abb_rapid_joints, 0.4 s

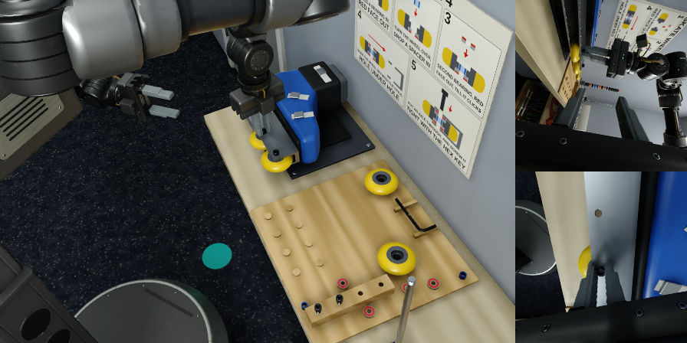R joints 79 30 -118 96 -57 -13 -89, 473 -245 829, 0 0 -100, 89 -46 0, 12. L joints 16 21 -50 84 -34 24 105, 410 -39 882, 13 -99 0, 0 0 100, 46. Torso joints 840. Camera -185 -747 1605, 52 43 -74, 51 -85 -13
T_ROB_R: MoveAbsJ [78.6,30.1,-118.3,95.6,-57.0,-13.3,-88.6], vmax, fine, tool0;
T_ROB_R: g_MoveTo 12.4;
T_ROB_L: MoveAbsJ [16.2,21.4,-49.7,83.5,-34.0,24.4,104.8], vmax, fine, tool0;
T_ROB_L: g_MoveTo 45.8;
Set_torso [840.2];

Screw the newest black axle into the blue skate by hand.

T_ROB_R: MoveAbsJ [73.1,32.3,-108.1,94.5,-63.8,-16.3,-36.9], vmax, fine, tool0;
T_ROB_R: g_MoveTo 7.7;
T_ROB_L: MoveAbsJ [16.2,21.4,-49.7,83.6,-33.9,24.4,104.8], vmax, fine, tool0;
